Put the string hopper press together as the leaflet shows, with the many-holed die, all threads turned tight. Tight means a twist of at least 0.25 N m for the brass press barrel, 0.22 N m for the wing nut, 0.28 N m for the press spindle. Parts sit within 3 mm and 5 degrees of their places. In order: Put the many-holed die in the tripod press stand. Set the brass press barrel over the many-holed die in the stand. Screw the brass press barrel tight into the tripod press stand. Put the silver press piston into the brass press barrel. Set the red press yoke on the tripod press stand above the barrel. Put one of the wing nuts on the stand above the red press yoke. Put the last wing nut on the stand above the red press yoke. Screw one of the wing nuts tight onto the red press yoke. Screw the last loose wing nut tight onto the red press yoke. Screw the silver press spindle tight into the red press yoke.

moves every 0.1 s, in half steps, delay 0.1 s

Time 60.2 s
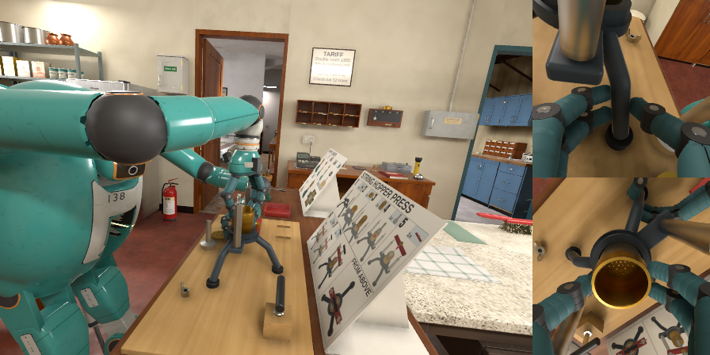C512 R493554395500600500576500565050t500465646i512532647m488532647e459505329 L484583414470545416405475521013t500515644i512484646m488485646e442559509

R500500500500612502500t500512497i500493498m500493498
R500500500500612500500t500515497i500491498m500489498
R500500500500614500500t500514497i500491498m500490498
R500498500500614502500t500514497i500490498m500489498
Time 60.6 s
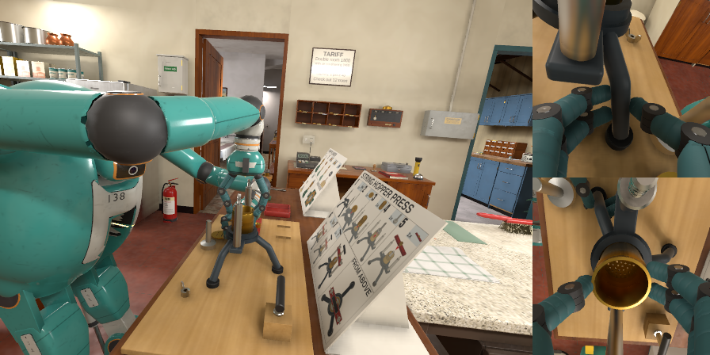C512 R493554395500600500599500486047t500467646i512531646m488531647e459505329 L484583414469545416405475521013t500515644i512484646m488485646e442559509

R500498502502614502500t500510498i500493499m500492499
R500500502500612500500t500503500i500497500m500497500
R500500502500596502500t500499500i500501500m500501500
R500498502500518502500t500498500i500502500m500502500
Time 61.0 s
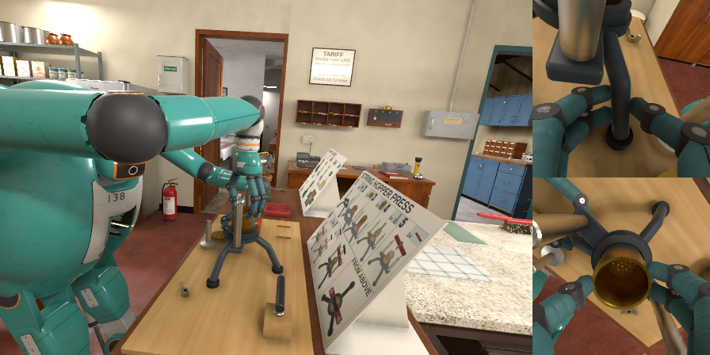C512 R493555395500600500563500422048t500466646i512531647m488532647e459505329 L484583414469545416405475521013t500515644i512484646m488485646e442559509

R498500500500434500500t500497500i500503500m500503500
R498500500500394498500t500497500i500503500m500503500
R500500500500388498500
R500500498500388498500i500502500m500502500
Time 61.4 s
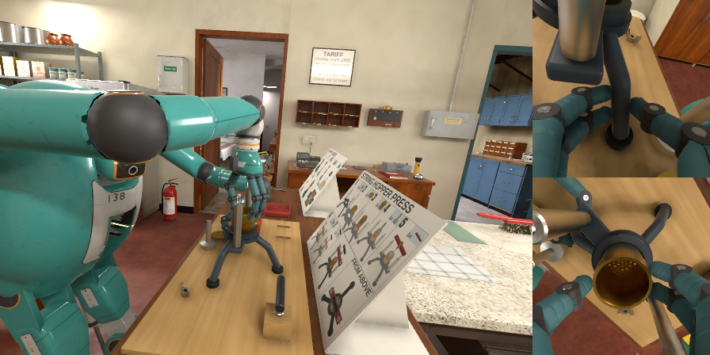C512 R493554396500600500587500451055t500463646i512535647m488535647e459505329 L484583414470545416405475521013t500515644i512484646m488485646e442559509

R500500498500386498500
R500500498500386500500
R500500500500388500500t500504500i500496500m500495500
R500500500500388498500t500505500i500495500
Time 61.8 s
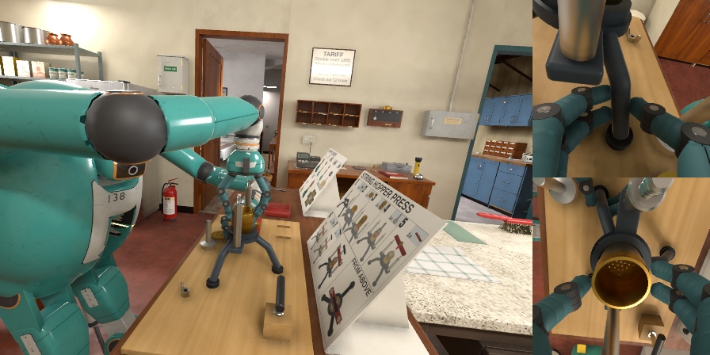C512 R493554395500600500594500534056t500462646i512536647m488536647e459505329 L484583414470545416405475521013t500515644i512484646m488485646e442559509

R500500500500402498500t500505500i500495500m500495500
R500500500500482500500t500501500i500495500m500494500
R500500500500566502500t500503499i500498499m500498499
R500500500500606502500t500508498i500495499m500494499
